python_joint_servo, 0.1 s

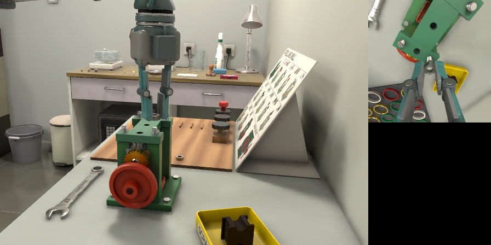R joints 0 96 149 149 0 -96 -127, 805 -3 188, 0 0 -100, 81 59 0, 16. Torso joints 653. Base. Camera 931 -569 336, -13 95 -28, 99 14 3
arm.servo_j([0.004, 1.668, 0.149, 0.149, -0.002, -1.669, -2.208])
arm.gripper.move(0.016)
torso.move(0.653)
base.move(0.000, 0.000, 0.000)

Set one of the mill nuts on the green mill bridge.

arm.servo_j([0.005, 1.658, 0.149, 0.149, 0.000, -1.659, -2.220])
arm.gripper.move(0.000)
